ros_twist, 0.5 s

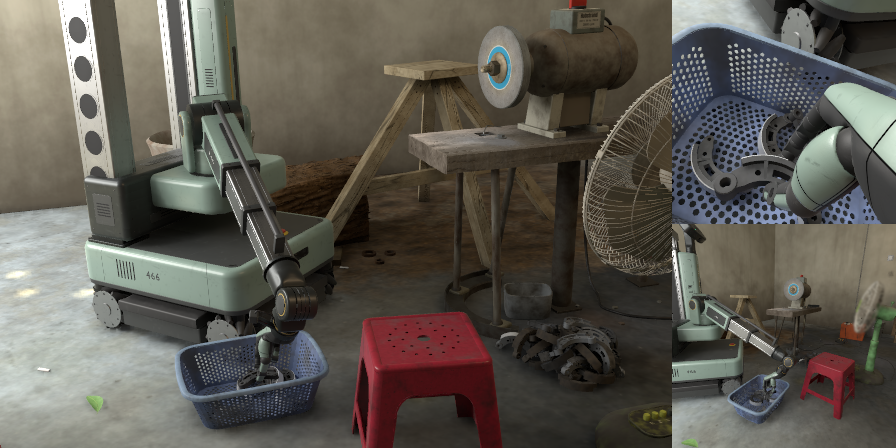R 428 -371 92, -14 -29 -95, -71 69 -10, 9, tips 16 31 124, 15 64 125, 6 45 63, -10 43 56. Camera 1362 -1541 927, -50 81 -31, 86 51 -4

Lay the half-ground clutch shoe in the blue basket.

twist: {linear: {x: -0.001, y: 0.001, z: -0.053}, angular: {x: 0.00, y: 0.00, z: 0.00}}
gripper: {position: 0.000}
thumb: {thumb_x: 0.000, thumb_y: 0.000, thumb_z: 0.000}
index: {index_x: 0.000, index_y: 0.000, index_z: 0.000}
middle: {middle_x: 0.000, middle_y: 0.000, middle_z: 0.000}
ring: {ring_x: 0.000, ring_y: 0.000, ring_z: 0.000}
